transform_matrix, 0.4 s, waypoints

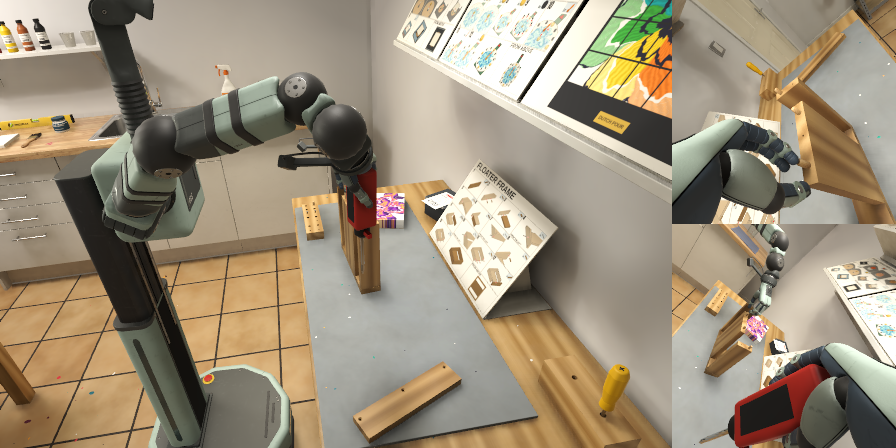R 511 -353 473, 4 14 -99, 34 93 15, 25, tips -17 18 97, 19 50 103, 6 61 105, -11 61 102. L 529 92 266, 2 -2 -100, -55 84 -3, 19, tips 13 -23 105, 19 -52 104, 5 -56 105, -8 -34 55. Base. Camera 447 -993 816, 4 85 -53, 99 -8 -7
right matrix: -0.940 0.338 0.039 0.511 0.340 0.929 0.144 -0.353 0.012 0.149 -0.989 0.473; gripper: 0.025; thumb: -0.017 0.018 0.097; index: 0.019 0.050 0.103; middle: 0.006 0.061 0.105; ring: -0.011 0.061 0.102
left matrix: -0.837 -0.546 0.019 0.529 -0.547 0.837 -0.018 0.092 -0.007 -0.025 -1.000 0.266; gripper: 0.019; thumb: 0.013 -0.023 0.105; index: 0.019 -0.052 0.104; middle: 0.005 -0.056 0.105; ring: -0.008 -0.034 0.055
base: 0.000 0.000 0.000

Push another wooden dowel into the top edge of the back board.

right matrix: -0.940 0.338 0.038 0.512 0.340 0.929 0.143 -0.352 0.013 0.147 -0.989 0.474; gripper: 0.010; thumb: 0.008 0.064 0.079; index: 0.017 0.030 0.092; middle: 0.004 0.047 0.100; ring: -0.009 0.051 0.099
left matrix: -0.838 -0.545 0.000 0.526 -0.545 0.838 0.006 0.096 -0.003 0.005 -1.000 0.244; gripper: 0.023; index: 0.020 -0.062 0.107
